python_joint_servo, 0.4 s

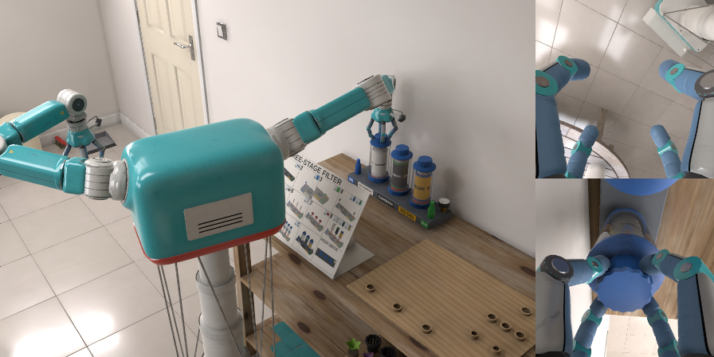R joints 55 105 -86 63 -59 70 80, 283 -767 224, 1 0 -100, 44 90 0, 41, tips 0 -26 122, 26 0 122, 0 28 123, -29 0 123. L joints 76 79 -53 125 -73 98 -31, 355 294 346, 0 0 -100, -9 -100 0, 80, tips 0 46 123, 47 0 123, 0 -47 123, -46 0 123. Torso joints 582. Base. Camera -1408 338 1259, 80 -30 -52, -38 -92 -5
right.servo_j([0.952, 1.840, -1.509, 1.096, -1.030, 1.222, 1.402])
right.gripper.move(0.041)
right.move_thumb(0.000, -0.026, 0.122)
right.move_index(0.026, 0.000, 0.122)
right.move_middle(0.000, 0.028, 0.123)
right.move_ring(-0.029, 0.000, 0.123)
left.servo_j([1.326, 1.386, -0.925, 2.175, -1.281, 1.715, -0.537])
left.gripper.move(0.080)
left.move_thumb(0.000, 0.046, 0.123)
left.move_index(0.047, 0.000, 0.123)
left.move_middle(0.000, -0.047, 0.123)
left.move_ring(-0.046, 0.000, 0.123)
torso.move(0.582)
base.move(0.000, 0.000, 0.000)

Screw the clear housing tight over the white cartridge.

right.servo_j([0.946, 1.839, -1.500, 1.095, -1.033, 1.223, 2.245])
right.gripper.move(0.026)
right.move_thumb(0.000, -0.008, 0.114)
right.move_index(0.003, 0.000, 0.111)
right.move_middle(0.000, 0.000, 0.109)
right.move_ring(-0.002, 0.000, 0.110)
left.servo_j([1.326, 1.385, -0.925, 2.175, -1.282, 1.715, -0.536])
